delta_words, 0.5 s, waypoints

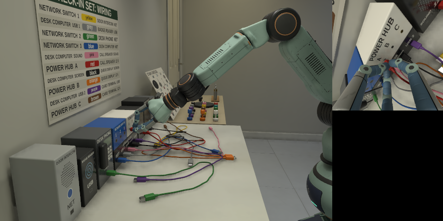R -114 275 946, -78 60 17, 58 80 -13, 3, tips 0 -3 144, 12 5 147, -11 5 147. Base. Camera 381, 0 22 98, 100 1 0

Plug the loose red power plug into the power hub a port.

R left 11 down 1 away 2 tipaway 0 open 14t500512493i471485478m529485478 B500500500
